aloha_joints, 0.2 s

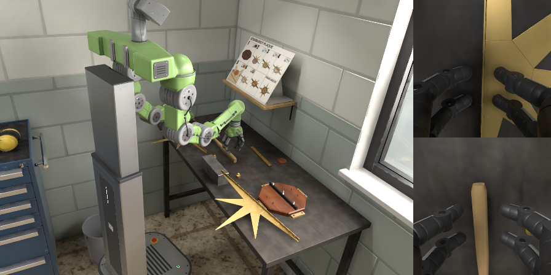R joints -12 1 51 52 135 128 -18, 537 -97 895, 1 1 -100, -96 28 -1, 39, tips 18 -27 146, 18 28 146, -18 28 146, -18 -28 146. L joints 12 3 30 67 136 125 115, 511 292 837, 0 0 -100, -99 16 0, 23, tips 18 20 146, 18 -19 147, -18 -20 146, -18 20 147. Torso joints 771. Base. Camera -677 -1230 1864, 59 65 -48, 76 -65 5
[0.216, 0.054, 0.529, 1.173, 2.375, 2.184, 2.002, 0.19, 0.018, 0.020, 0.146, 0.018, -0.019, 0.147, -0.018, -0.020, 0.146, -0.018, 0.020, 0.147, -0.212, 0.015, 0.882, 0.909, 2.348, 2.242, -0.307, 0.31, 0.018, -0.027, 0.146, 0.018, 0.028, 0.146, -0.018, 0.028, 0.146, -0.018, -0.028, 0.146, 0.771, 0.000, 0.000, 0.000]

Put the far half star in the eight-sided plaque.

[0.216, 0.052, 0.529, 1.175, 2.376, 2.181, 2.003, 0.19, 0.018, 0.020, 0.146, 0.018, -0.020, 0.147, -0.018, -0.020, 0.146, -0.018, 0.020, 0.147, -0.213, 0.017, 0.883, 0.906, 2.345, 2.246, -0.309, 0.31, 0.018, -0.027, 0.146, 0.018, 0.028, 0.146, -0.018, 0.028, 0.146, -0.018, -0.028, 0.146, 0.771, 0.000, 0.000, 0.000]
